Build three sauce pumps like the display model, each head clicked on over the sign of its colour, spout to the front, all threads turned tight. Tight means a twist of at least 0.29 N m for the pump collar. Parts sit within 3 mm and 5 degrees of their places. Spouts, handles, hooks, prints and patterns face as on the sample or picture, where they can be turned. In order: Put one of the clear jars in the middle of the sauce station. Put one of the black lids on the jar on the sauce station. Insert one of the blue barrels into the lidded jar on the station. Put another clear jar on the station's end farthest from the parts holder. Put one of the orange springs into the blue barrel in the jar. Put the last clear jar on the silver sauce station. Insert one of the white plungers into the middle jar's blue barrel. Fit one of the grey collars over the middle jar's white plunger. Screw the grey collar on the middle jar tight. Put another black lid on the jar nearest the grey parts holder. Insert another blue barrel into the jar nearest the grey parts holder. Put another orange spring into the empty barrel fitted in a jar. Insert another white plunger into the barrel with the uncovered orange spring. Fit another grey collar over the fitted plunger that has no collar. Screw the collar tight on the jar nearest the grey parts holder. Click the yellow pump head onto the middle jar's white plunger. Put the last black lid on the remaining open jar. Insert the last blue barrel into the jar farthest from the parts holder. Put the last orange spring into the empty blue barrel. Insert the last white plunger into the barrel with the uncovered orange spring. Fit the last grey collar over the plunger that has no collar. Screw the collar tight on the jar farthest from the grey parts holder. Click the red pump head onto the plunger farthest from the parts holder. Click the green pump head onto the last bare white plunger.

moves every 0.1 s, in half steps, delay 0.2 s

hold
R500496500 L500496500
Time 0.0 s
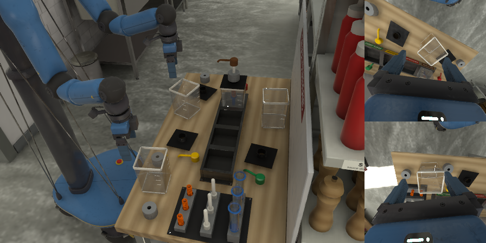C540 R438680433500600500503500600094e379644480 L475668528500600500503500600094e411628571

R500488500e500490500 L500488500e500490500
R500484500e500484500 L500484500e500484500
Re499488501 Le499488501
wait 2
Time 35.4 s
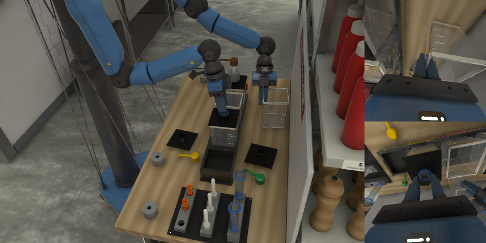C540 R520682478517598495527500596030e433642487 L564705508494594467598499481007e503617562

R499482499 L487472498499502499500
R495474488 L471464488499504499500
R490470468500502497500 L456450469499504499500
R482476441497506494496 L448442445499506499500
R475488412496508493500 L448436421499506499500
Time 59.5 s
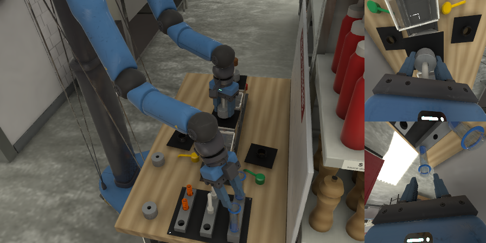C540 R517683377529591470572500570042e446632454 L521687477500600500430500572049e477624544

L500500500500616500500
L500500500500618500500
L500500500500618500500
L500500500500618500500
L500500500500618500500
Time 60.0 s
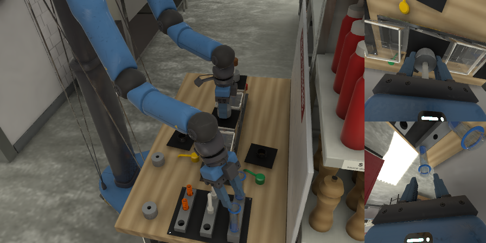C540 R517683377529591470572500570042e446632454 L521687477500600500545500589049e477624544

L500500500500616500500
L500500500500616500500
L500500500500618500500
L500500500500618500500
L500500500500618500500
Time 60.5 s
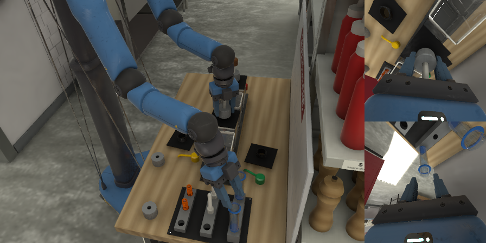C540 R517683377529591470572500570042e446632454 L521688477500600500600500499049e477624544

L500500500500616500500
L500500500500616500500
L500500500500618500500
L500500500500618500500
L500500500500618500500
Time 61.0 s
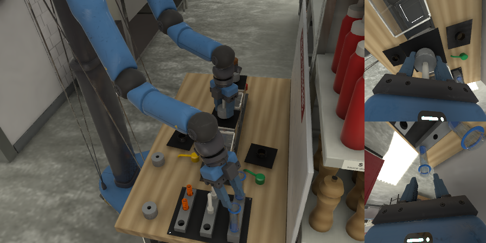C540 R517683377529591470572500570042e446632454 L521688477500600500552500415049e477624544

L500500500500616500500
L500500500500616500500
L500500500500610500510
L500500500500568500509
L500500500500522500500
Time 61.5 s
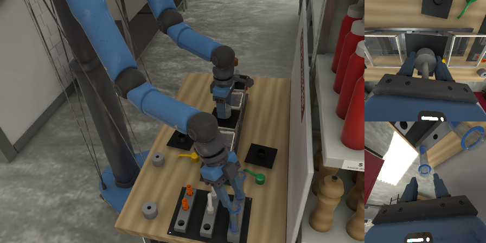C540 R517683377529591470572500570042e446632454 L521688477500600500439500421049e477624544

L500500500500504500500
hold
hold
L499500501500490500500
L499500501500450500500
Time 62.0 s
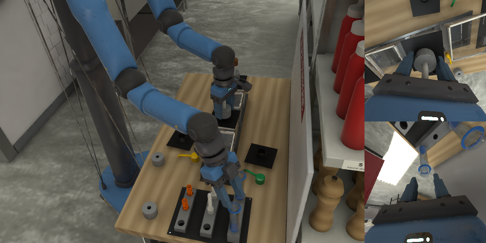C540 R517683377529591470572500570042e446632454 L521688477500600500431500428058e477624544

L499500501500406500500
L500498500500386500500
L500498500500384500500
L500500500500384500500
L500500500500382500500
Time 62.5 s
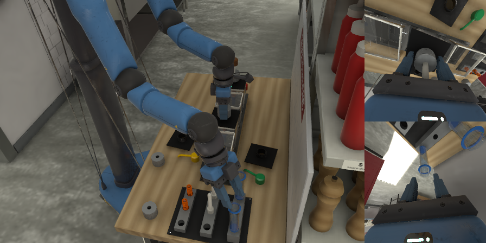C540 R517683377529591470572500570042e446632454 L521688477500600500495500400058e477624544

L500500500500382500500
L500498500500384500500
L499498501500384500500
L499500501500382500500
L500500500500382500500
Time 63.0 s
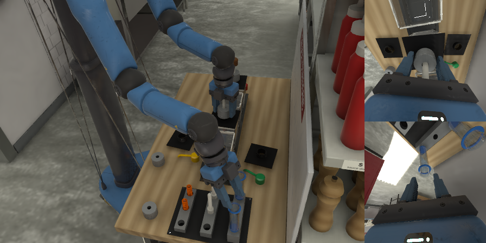C540 R517683377529591470572500570042e446632454 L521688477500600500592500461058e477624544

L500500500500384500500
L500500500500382500500
L499500501499382501500
L500498500499384501500
L500498500500384500500
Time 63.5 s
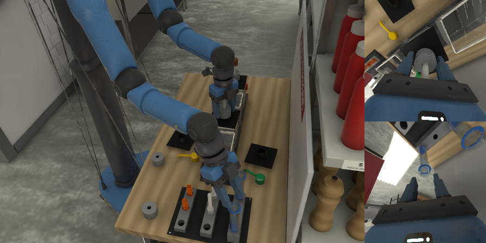C540 R517683377529591470572500570042e446632454 L521688477500600500581500558058e477624544

L500498500500382500500
L499500501500382500500
L499500501500384500500
L500500500500384500500
L500500500500382500500
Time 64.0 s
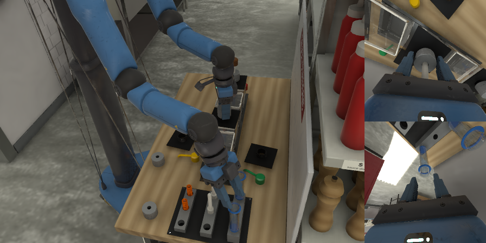C540 R517683377529591470572500570042e446632454 L521688477500600500473500596058e477624544

L500498500499382501500
L500498500499382501500
L500500500500382500500
L500500500500384500500
L499500501500392500477
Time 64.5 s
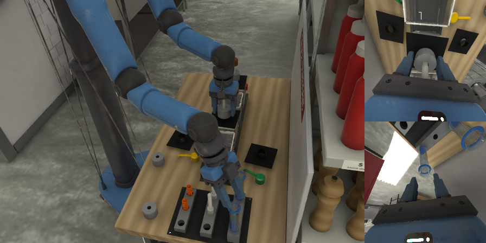C540 R517683377529591470572500570042e446632454 L521688477500600500404500528058e477624544

L499500501500432500500
L500498500
L500498500500496500500
hold
hold
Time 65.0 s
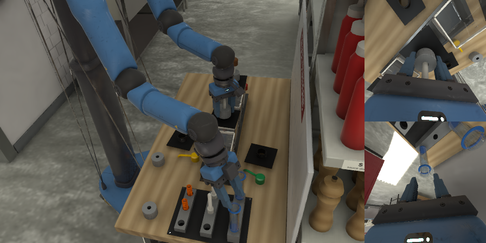C540 R517683377529591470572500570042e446632454 L521688477500600500406500465048e477624544

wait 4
L499498501
hold
hold
L499498501500544500500
L499498501500590500500
L499500501500604500500
L500500500500604500500
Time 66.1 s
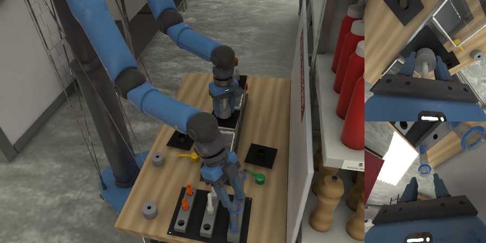C540 R517683377529591470572500570042e446632454 L521688478500600500401500488048e477624545

L500500500500604500500
L499498501500600500500
L499498501500586500500
L499498501500572500500
L500498500500566500500
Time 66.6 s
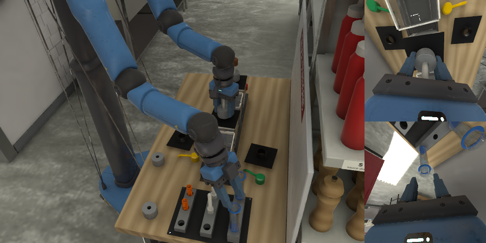C540 R517683377529591470572500570042e446632454 L521688478500600500433500575048e477624545

L500500500500564500500
L499500501500562500500
L499498501500564500500
L499498501500564500500
L500498500500562500500
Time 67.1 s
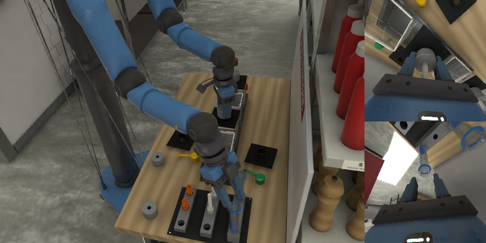C540 R517683377529591470572500570042e446632454 L521688478500600500484500599048e477624544

L500498500500564500500
L499498501500564500500
L499500501500564500500
L499500501500564500500
L500500500500494500500
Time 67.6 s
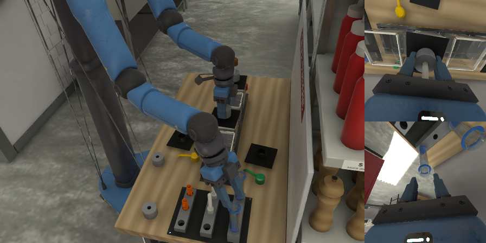C540 R517683377529591470572500570042e446632454 L521688477500600500543500590048e477624544

L499500501500470500500
hold
hold
hold
hold
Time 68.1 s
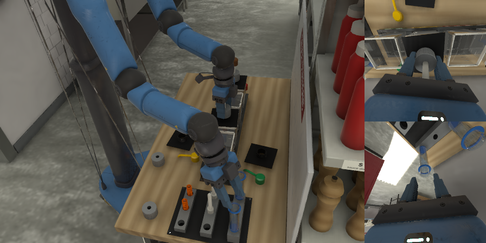C540 R517683377529591470572500570042e446632454 L521688478500600500549500587048e477624545

L500502500500516500500
L500504500500532500500
L503504500500524500500
hold
hold
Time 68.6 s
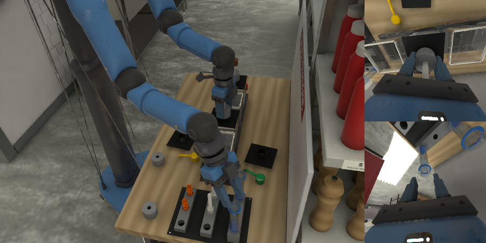C540 R516683377529591470572500570042e446632454 L521688477500600500561500580049e477623544

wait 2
L500502500500496500500
L500500500500488500513
L497500500499488501500
hold
L499500501
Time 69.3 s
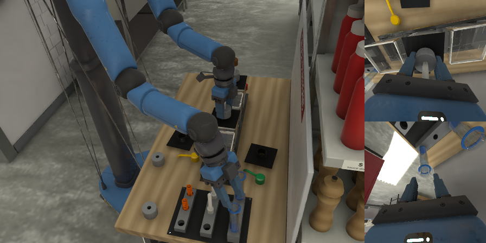C540 R517683377529591470572500570042e446632454 L521688477500600500557500582048e477623544

hold
hold
hold
hold
L500486500
L500472500
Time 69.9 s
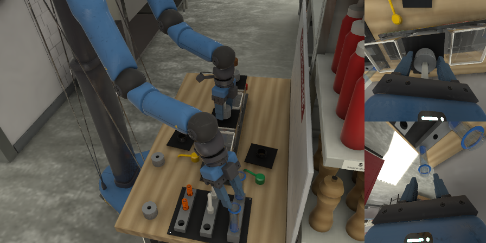C540 R517683377529591470572500570042e446632454 L521688477499600500556501583061e477624544

L500458500
L496450504501502499492
L484456515499510496500
L466472525495522494500
L443496535492536491500
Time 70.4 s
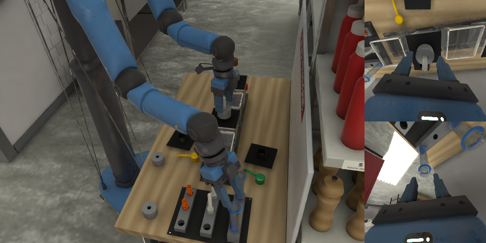C540 R517683377529591470572500570042e446632454 L520678478500600500557500582061e477624545

L426518537489546488500
L419544527488550489500
L421564514486550491500
L427576506488550492500
L432580502486550494500
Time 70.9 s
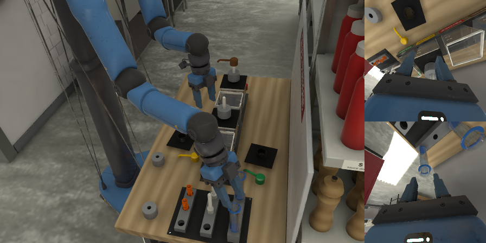C540 R516683377529591470572500570042e446632454 L500685486508599486586500550053e460638564

L436582501483552496500
L440582505485552498500
L446574508486548499500
L454564509487542501500
L467552508490532501500
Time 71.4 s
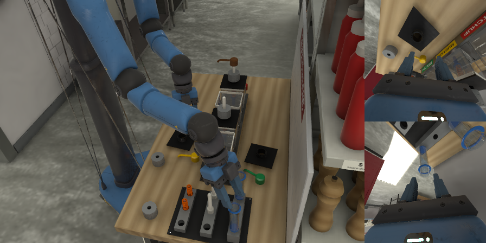C540 R517683377529591470572500570042e446632454 L483707487501596471600500504053e452643577

L480540507493522501500
L490528504497512500500
L496520501
L499510499
hold
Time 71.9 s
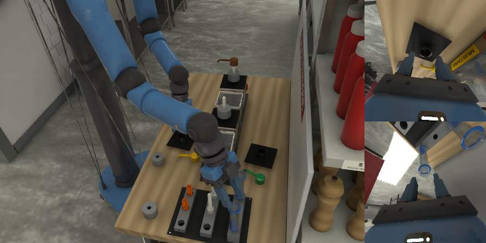C540 R517683377529591470572500570042e446632454 L478718488495594466599500485053e451643580

hold
hold
L501506499
L500516497
L499526499
L499530499
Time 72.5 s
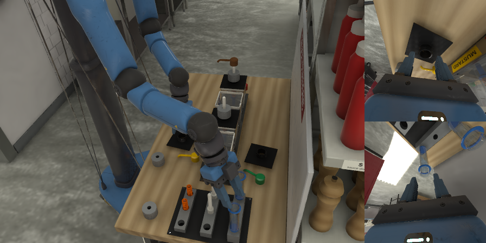C540 R517683377529591470572500570042e446632454 L478719488495594466599500485053e451643579

L500524500497500500500
L499516501
L500508503500500500500
hold
hold
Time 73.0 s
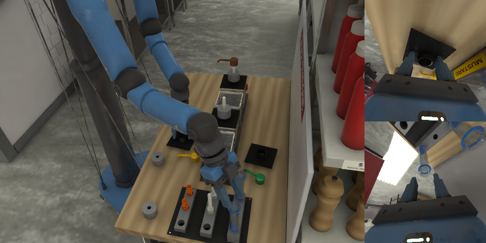C540 R517683377529591470572500570042e446632454 L478725488495594465599500485053e452643577

L500498500500500500470
L500500500
hold
hold
hold
hold
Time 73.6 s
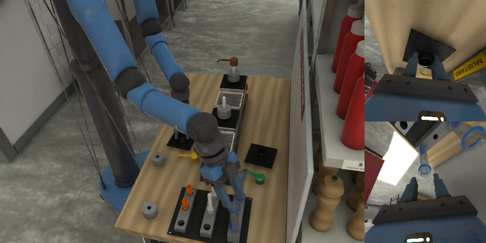C540 R517683377529591470572500570042e446632454 L478726488495594466599500485036e452642577

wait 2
L500488500
L500474500
L503460495
L505444488500498500500
L511420479500496500500
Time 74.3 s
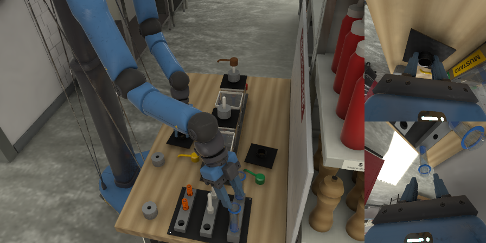C540 R517683377529591470572500570042e446632454 L478720487495594466599500485036e451643578

L516400470500496500500
L522390459501496501500
L527388449501496501500
L535398434500496500500
L546416422500494500500
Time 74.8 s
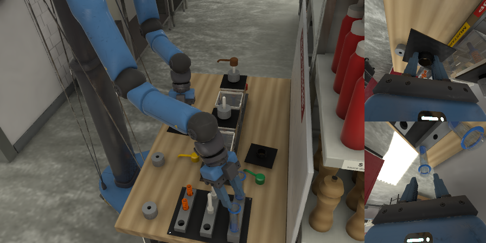C540 R517683377529591470572500570042e446632454 L483693478496594466599500489036e454641572

L562444413500494500500
L576468411500494500500
L584488423500492500500
L584502438499492499500
L569514457
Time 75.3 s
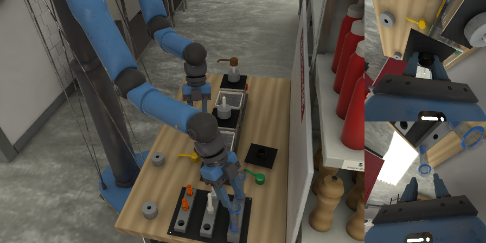C540 R516683377529591470572500570042e446632454 L499680457497594466600501494036e465632552

L550520474499496499500
L526524490
L507522499
L499514501
hold
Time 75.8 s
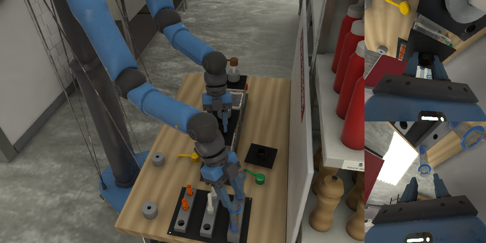C540 R517683377529591470572500570042e446632454 L513685448499594465600500498036e475620538

hold
hold
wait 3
R498504504 L501506501
R498512504 L501512501503500500500
R498524504 L501518501
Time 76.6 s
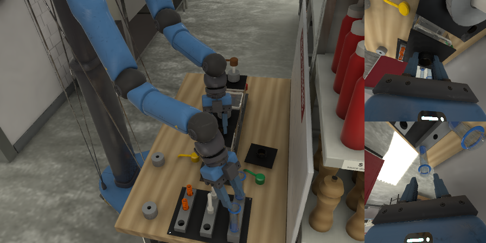C540 R517683377529591470572500570042e446632454 L512686448499594465600500498036e475620538

R500528503 L500520500
R500522500 L500518500
R500512500 L500512500
R499506501 L500506500
hold
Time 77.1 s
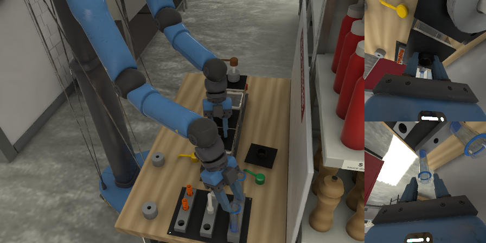C540 R517689377529591470572500570042e446632455 L513691448499594467600500498036e476619537

hold
R500498500500500500471
R500500500
hold
hold
hold
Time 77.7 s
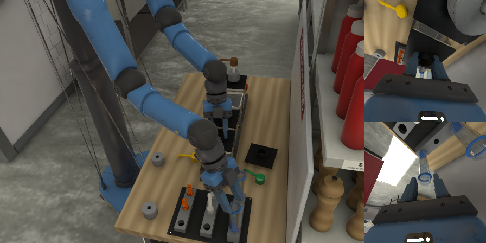C540 R516689377529591470572500570042e446632455 L513691448499594466600500498036e476619537

hold
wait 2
R500488500 L499500501500500500513
R500474500
R499456501 L500498500
R499444501
